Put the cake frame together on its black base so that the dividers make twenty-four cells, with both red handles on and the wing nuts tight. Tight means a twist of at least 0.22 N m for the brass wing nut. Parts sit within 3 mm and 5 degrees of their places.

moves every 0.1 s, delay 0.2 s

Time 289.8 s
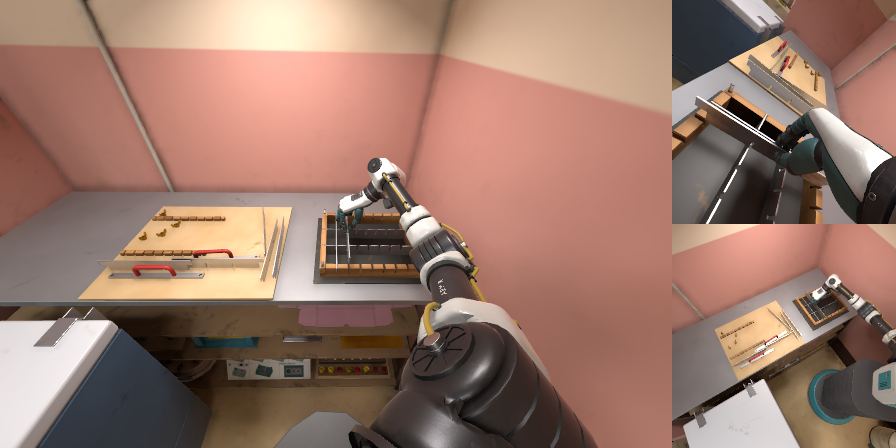C540 R510633406489599499401489498000t515538624i524552626m507552626r490543557l478541552e553590332 E455538

Ri499496498m499496498
hold
hold
hold
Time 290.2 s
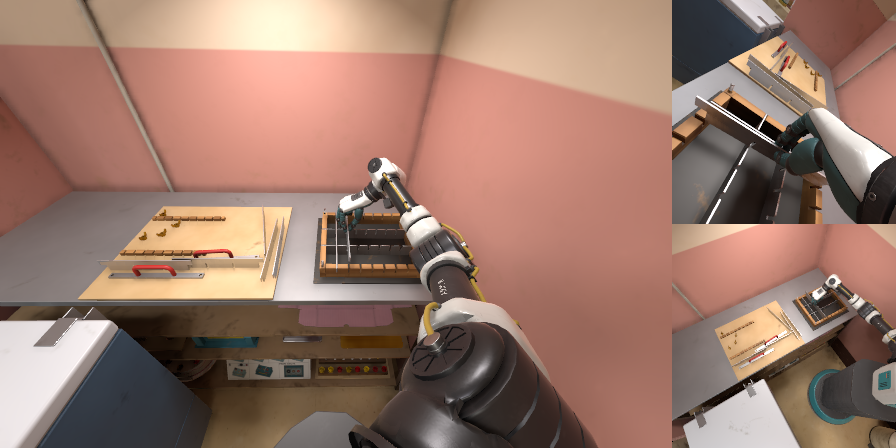C540 R510633406489599499401489498000t515538624i524552626m506552626r490543557l478541552e554590332 E455538

hold
R500499498501500499500
R500500497501501499500
R499502497501501499500
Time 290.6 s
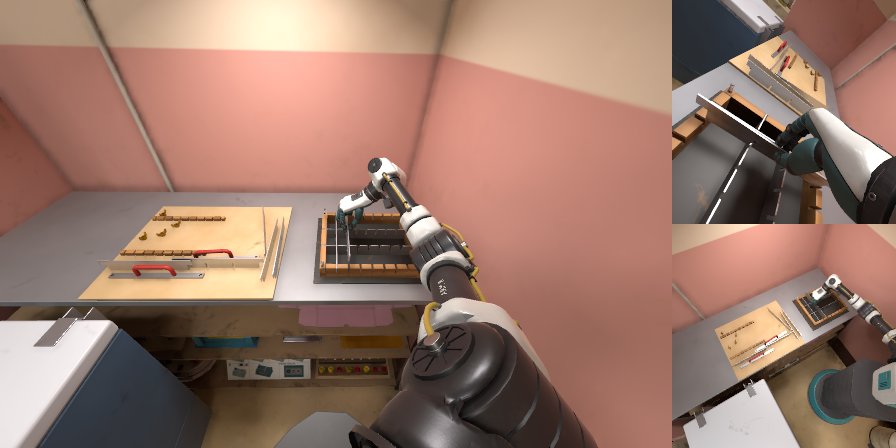C540 R511633406489599499401489498000t515538624i524552625m506552626r490543557l478541552e554590332 E455538

R500503498
R500505498
R500506498
R500504498
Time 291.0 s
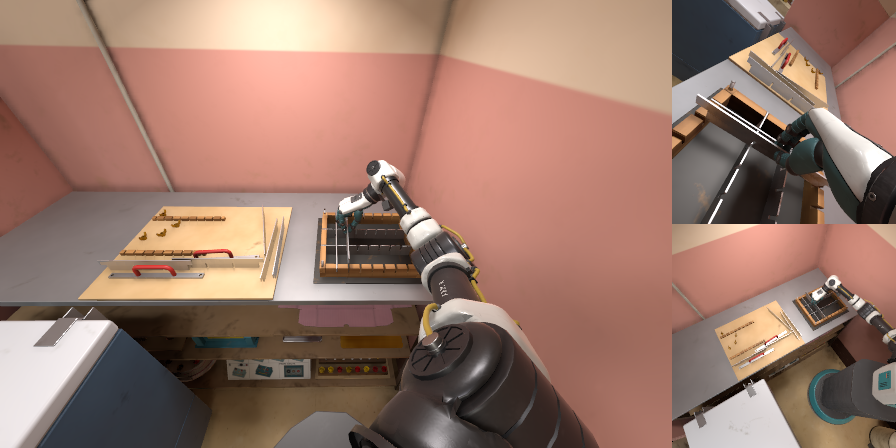C540 R510635406490600500400490499000t515538624i524552625m506552626r490543557l478541552e554591331 E455538

R500501498
hold
hold
hold
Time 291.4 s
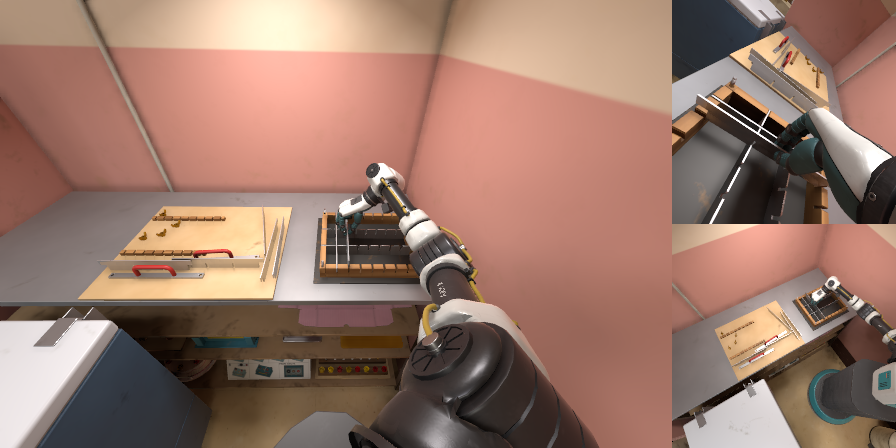C540 R510637406490600500400490499000t515538624i524552625m506552626r490543557l478541552e553592331 E455538

hold
Rt500507497i500497499
hold
hold
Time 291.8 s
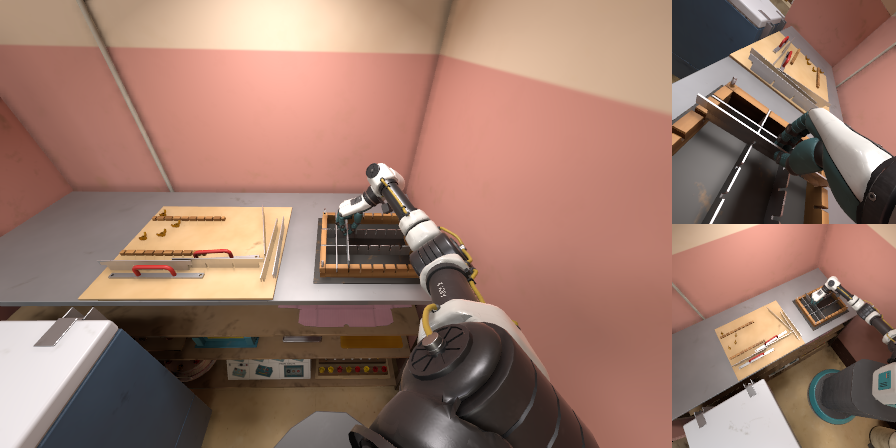C540 R510637406490600500400490499000t515538624i524552625m506552626r490543557l478541552e553592331 E455538

hold
R500499498500499499500
R500501498
R499503497
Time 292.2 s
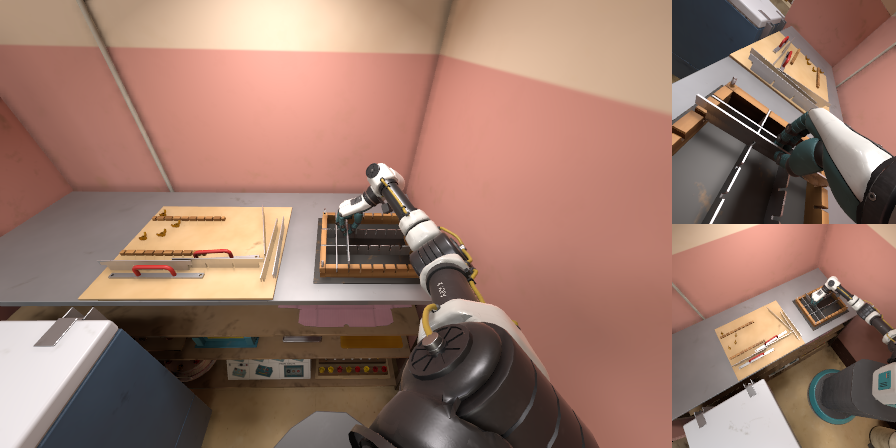C540 R511637406491600500400491499000t515538624i524552625m506552625r490543557l478541552e553592331 E455538

R500503497501499500500
R500503498
R500502498
R500502498
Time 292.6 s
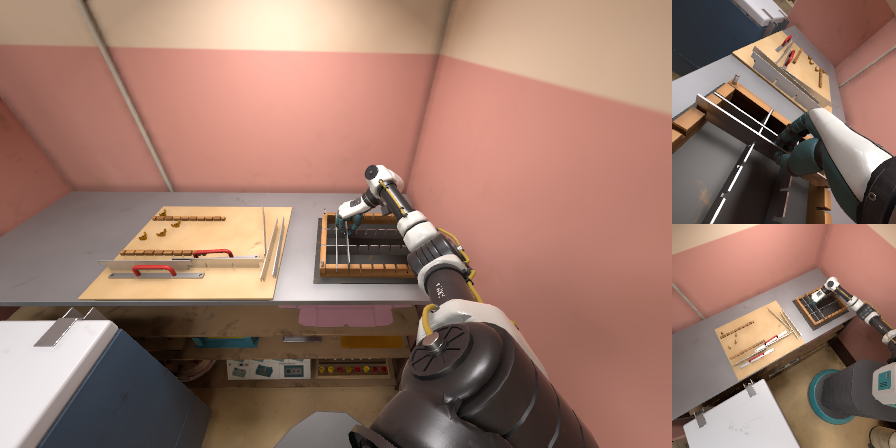C540 R510639406491600501400491497000t515538624i524552626m506552625r490543557l478541552e552593331 E455538

R500503498
R500505498
R500507498
R500508498
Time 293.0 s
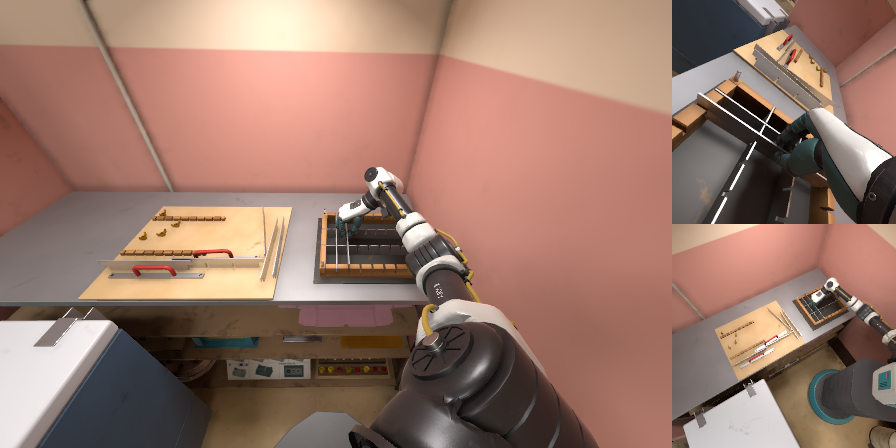C540 R510641406491600501400491497000t515538624i524552626m506552625r490543557l478541552e552593331 E455538

R500508497
hold
R500500498
R500498498
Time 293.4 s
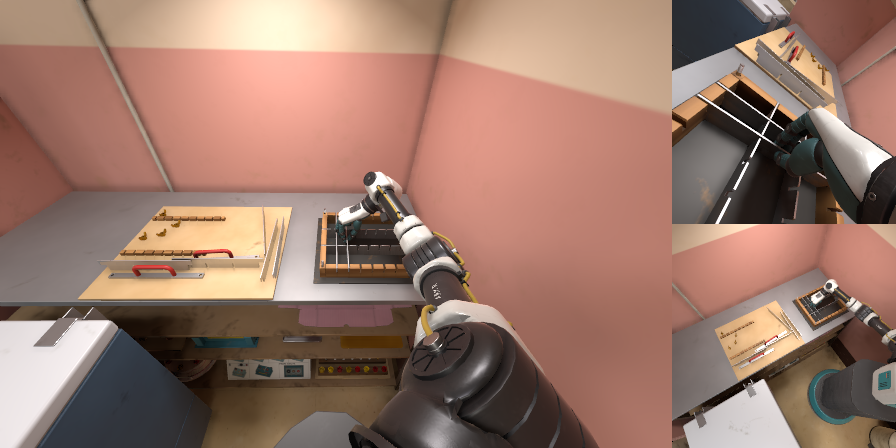C540 R510645406491600501400491497000t515538624i525552626m506552625r490543557l478541552e550594331 E455538

hold
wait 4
Rt500504499i499498499m500498499
Rt501500500i500499500m500499500
Rt500498500i500502500m500502500
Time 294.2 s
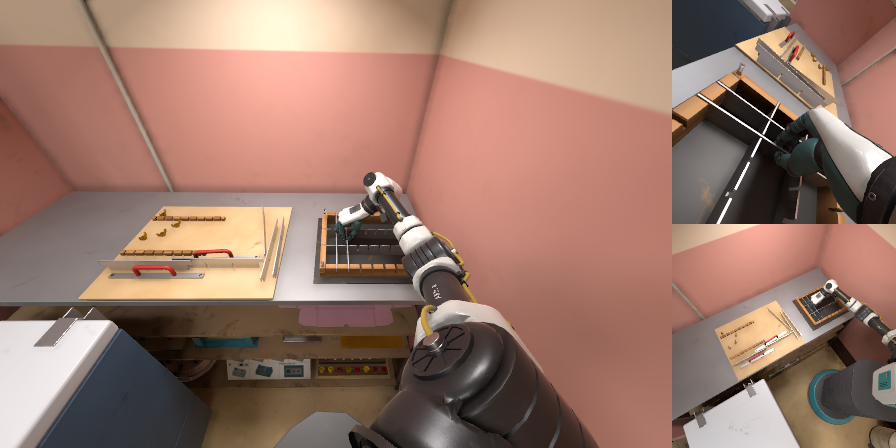C540 R510645406491600501400491497000t515538624i525552626m506552625r490543557l478541552e550595331 E455538

Rt500496500i500505500m500505500
Rt500495500i501509500m500509500r500500502l500500502
Ri500507500m500507500r500500503l500499504
Rt500499500r500500504
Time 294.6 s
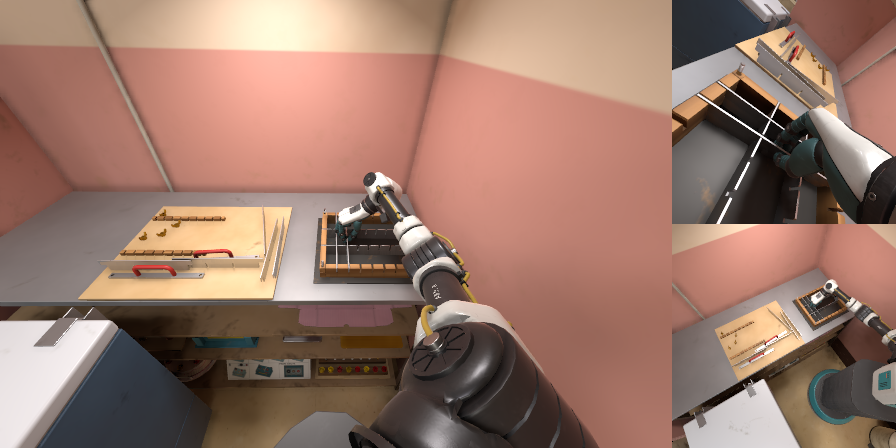C540 R510645406491600501400491497004t515535624i524554625m506554625r490543557l478541552e550595331 E455538

Ri499501500r500498506l501498503
Rr500498504l501499503
Rm501502501r500498503l501499503
Rr500500502l500500502
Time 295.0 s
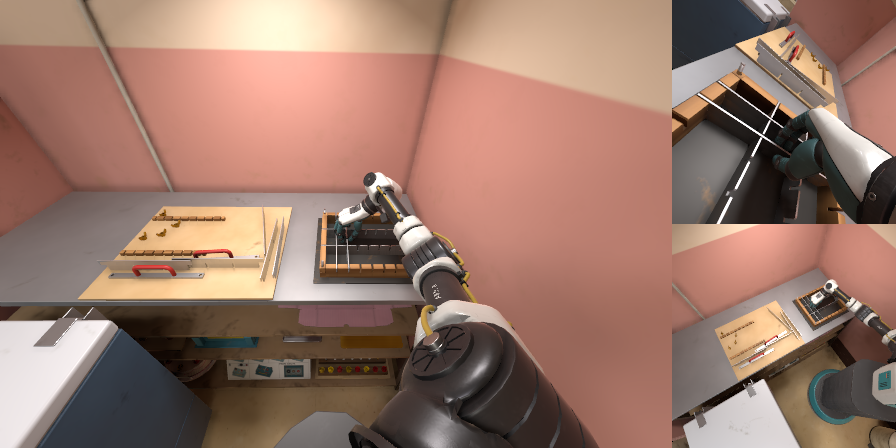C540 R510645406491600501400491497013t515532624i524561625m506560625r490542562l478540556e550595331 E455538

Rm501503501
hold
R499496498
R499482498
R499466498m500503500
